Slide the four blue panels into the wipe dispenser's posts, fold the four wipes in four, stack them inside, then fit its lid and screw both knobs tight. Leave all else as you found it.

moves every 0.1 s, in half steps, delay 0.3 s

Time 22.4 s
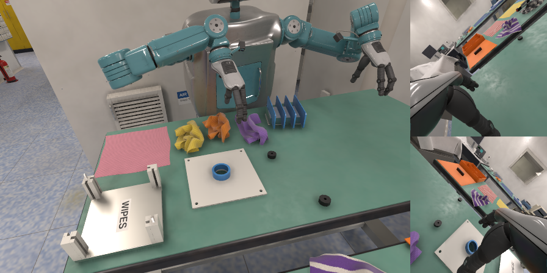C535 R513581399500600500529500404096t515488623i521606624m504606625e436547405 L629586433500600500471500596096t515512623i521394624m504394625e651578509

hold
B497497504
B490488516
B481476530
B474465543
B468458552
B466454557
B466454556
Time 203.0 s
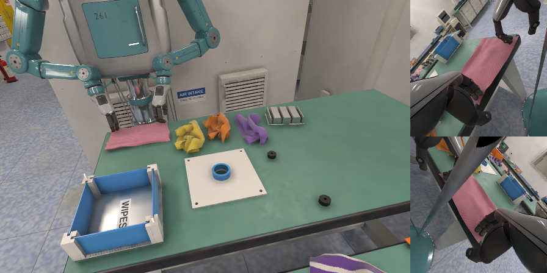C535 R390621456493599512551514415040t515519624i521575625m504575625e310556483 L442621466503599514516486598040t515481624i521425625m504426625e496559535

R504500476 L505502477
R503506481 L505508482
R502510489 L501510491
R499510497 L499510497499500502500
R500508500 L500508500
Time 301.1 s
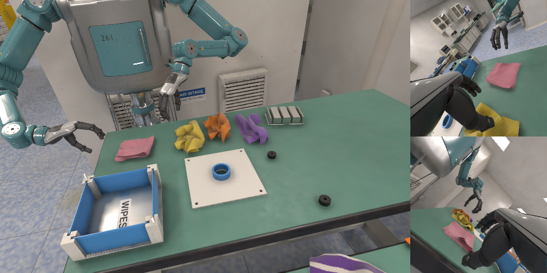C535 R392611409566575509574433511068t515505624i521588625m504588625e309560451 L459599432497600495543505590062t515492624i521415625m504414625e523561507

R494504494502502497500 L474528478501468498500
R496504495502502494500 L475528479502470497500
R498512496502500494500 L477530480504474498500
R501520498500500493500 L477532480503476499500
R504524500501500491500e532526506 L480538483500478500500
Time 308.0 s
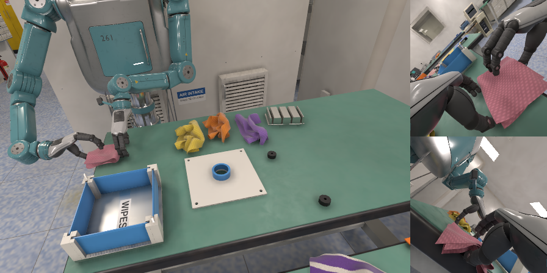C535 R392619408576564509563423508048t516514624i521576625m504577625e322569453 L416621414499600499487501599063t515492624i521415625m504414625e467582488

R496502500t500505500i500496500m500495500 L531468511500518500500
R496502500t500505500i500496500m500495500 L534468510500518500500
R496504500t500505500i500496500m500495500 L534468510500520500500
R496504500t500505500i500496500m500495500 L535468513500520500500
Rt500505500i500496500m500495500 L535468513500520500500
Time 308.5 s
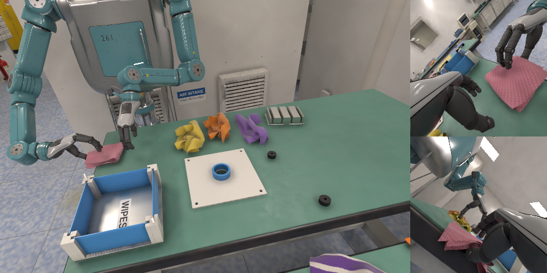C535 R391620408576564509563423508035t515519624i521569625m504570625e322569453 L423614417499600499502501600063t515492624i521415625m504414625e477581490

R496502500t500505500i500496500m500495500 L536466514500520500500
R496504500t500505500i500496500m500495500 L538464515500518500500
R496504500t500505500i500496500m500495500 L540462516497518501500e559478505
R496502500t500505500i500496500m500495500 L541462517496520502500
R496502500t500505500i500496500m500495500 L541462517496520502500
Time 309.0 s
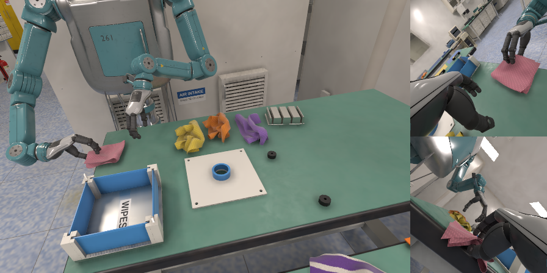C535 R390620407576564509563423508021t515526625i521563625m504562625e323569453 L433605420499600499520502598063t515492624i521415625m504414625e490579491

Rt500505500i500496500m500495500 L540462519497520501500
R497504498t500506500i500496500m500495500 L541462517497518501500
R496504500t500506500i500496500m500495500 L541462517497518501500
Rt500506500i500496500m500495500 L541462517498520503500
Rt500506500i500495500m500494500 L539462518498520503500
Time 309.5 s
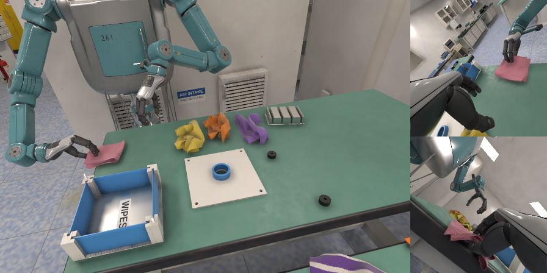C535 R389621407576564509563423508007t515534625i521557625m504555625e323569452 L443595425498600495537505593063t515492624i521415625m504414625e505573493

Rt500507499i500495500 L535466516497518501500
Rt500507499i500494499 L530472512497514501500
Rt500504498i500493498 L522480510497510501500
Rt501513496i499493497m501494497 L515488507500506500500
Rt501520493i498490495m501491495 L508494503
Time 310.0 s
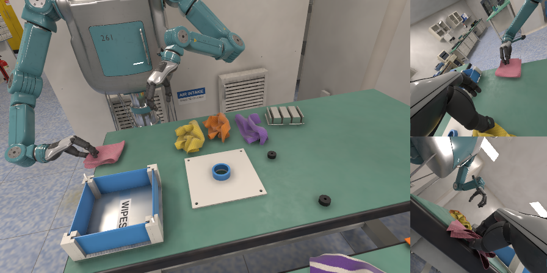C535 R388622407576564509563423508000t515537626i521554626m504551627e324569452 L453585429495600493552508585063t515492624i521415625m504414625e520563498

Rt502526491i498487495m501490495
Ri499487495 L500500500500500500500
hold
hold
hold
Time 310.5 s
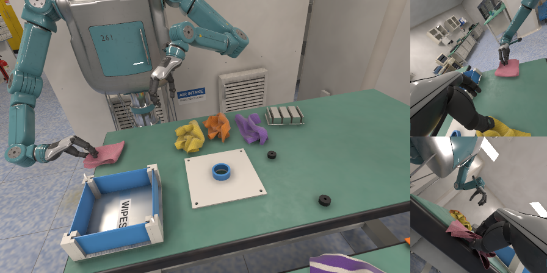C535 R388622407576564509563423508000t515537626i521552626m504550627e324569452 L456583430495600493555509583063t515492624i521415625m504414625e524559499

hold
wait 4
R502494501499500502500
R504488500501500503500
R504482500500502504500
R506474502500502507500
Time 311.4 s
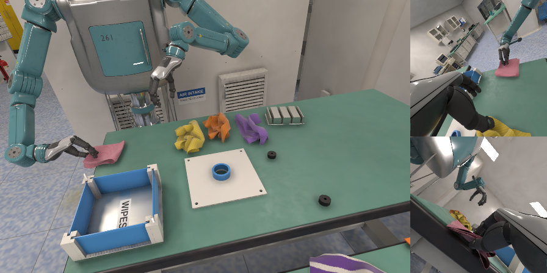C535 R388622407576564509563423508000t515536626i523551626m504550627e324569452 L456583430495600493555509583063t515492624i521415625m504414625e524559500

R509466501499500509500
R512460500499500509500
R513454499499502509500
R513448499498504511500e458474502
R515442495500506512500e459470497
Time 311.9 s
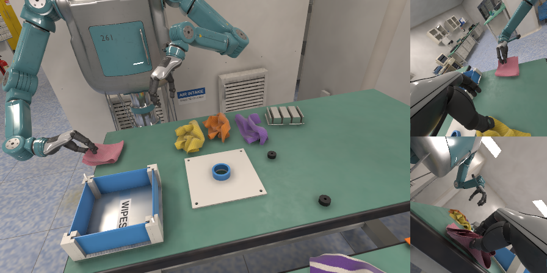C535 R390616407573568509567427508000t515537626i523551626m504550627e317568455 L456583430495600493555509583063t515492624i521415625m504414625e524559500

R517436492500506512500e464468493
R518434490500508512500e469466489
R518434488500508512500
R519438486500510512500
R521444483499514509500
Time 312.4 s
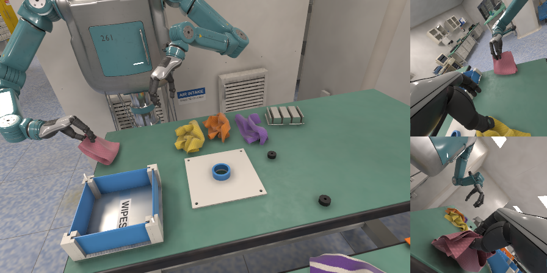C535 R393602406565575505575434506000t515537626i523551626m504550627e307561455 L456583430495600493555509583063t515492624i521415625m504414625e524559499

R523454479500518507500
R524462475500524504500
R524468470499528502500
R528474468500530500500
R529478466500532500500
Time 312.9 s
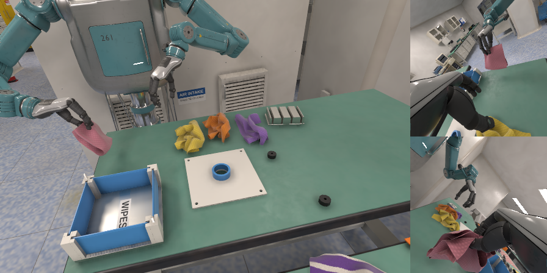C535 R398587402558582498582442497000t515537626i523551626m504550627e302553451 L456583430495600493555509583063t515492624i521415625m504414625e524559499

R527478465500532500500
R525478469500528500500
R525480476498524499500
R527480477498524499500
R528478471501528498500
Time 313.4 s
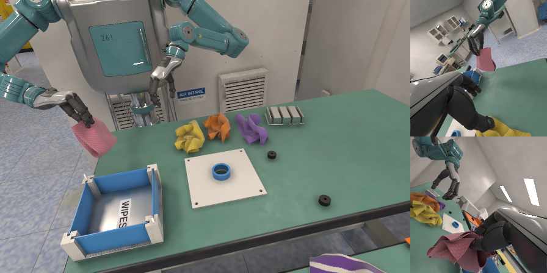C535 R405580393554583483579444475000t515537626i523551626m504550627e302546445 L456583430495600493555509583063t515492624i521415625m504414625e524559499

R528480461500534500500
R528484454498534499500
R528490449498534499500
R529496445498534499500
R529502440497534501500
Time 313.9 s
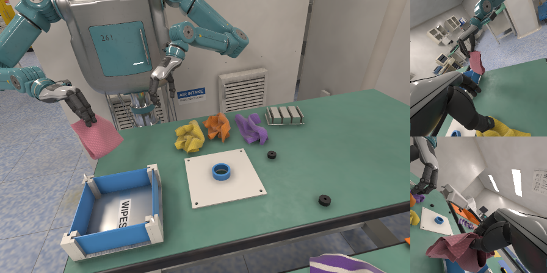C535 R413575384548582470570443457000t515537626i523551626m504550627e310554444 L456583430495600493555509583063t515492624i521415625m504414625e524559499

R531504437497534501500
R532506435497534501500
R532506435498532499500e593516493
R534506436498532499500e587504487
R532504435497532501500e592496490
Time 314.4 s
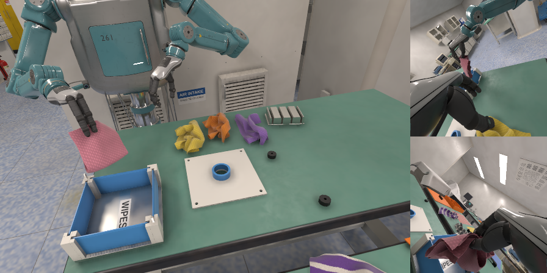C535 R420573369538581456553441439000t515537626i523550626m504550627e331567445 L456583430495600493555509583063t515492624i521415625m504414625e524559499

R532504435497532501500e599490495
R534504436497534501500e599480490
R534506441497532501500e586468482
R530504446497528501500e570458476
R523504458497522501500e553458477
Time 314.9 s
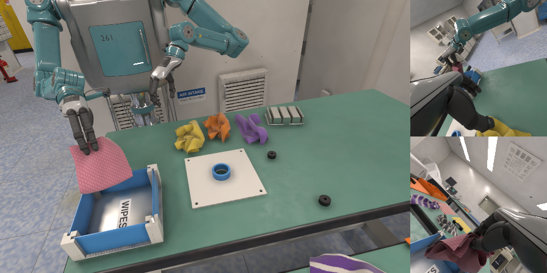C535 R428574351525580445533440427000t515537626i523551626m504550627e355568443 L456583430495600493555509583063t515492624i521415625m504414625e524559499

R517502470498514499500e536466481
R509502482500508500500e520476487
hold
R499500497
hold
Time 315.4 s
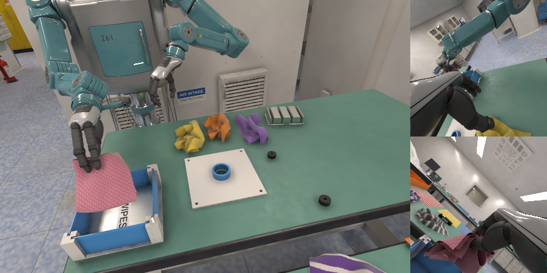C535 R434575339512579440516439423000t515537626i523551626m504550627e372559438 L456583430495600493555509583063t515492624i521415625m504414625e524559499

hold
hold
hold
hold
R500508500
